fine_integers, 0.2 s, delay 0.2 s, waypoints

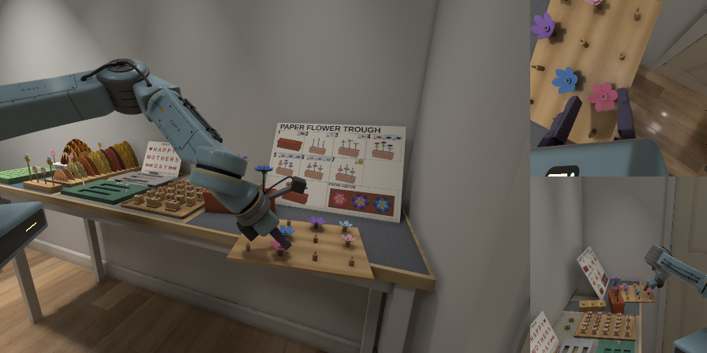R 719 -169 836, 63 -2 -78, -2 -100 1, 56. Camera 538 -556 1084, 33 91 -26, 94 -34 2
71855,-16948,83624,29482,-251,10480,5592

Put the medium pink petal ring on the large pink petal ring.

72017,-16862,82421,29438,-357,10498,5591
